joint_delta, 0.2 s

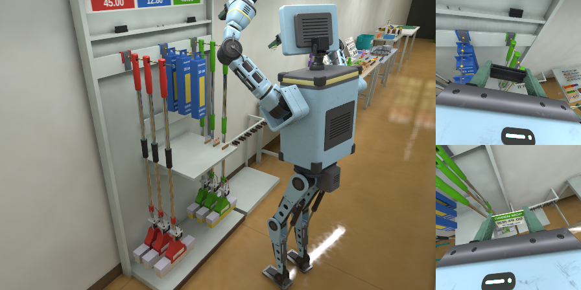R joints 130 43 -74 112 81 -93 -119, 447 -169 619, 78 10 -61, 13 -99 1, 59. L joints 142 28 -70 77 76 -96 -136, 482 180 800, 87 -5 -50, -6 -100 1, 67. Torso joints 517. Base. Camera -865 1325 961, 69 -56 -46, -63 -78 0

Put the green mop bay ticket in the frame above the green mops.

R547475502416512485449497 L500500500500500500500490 B500500500
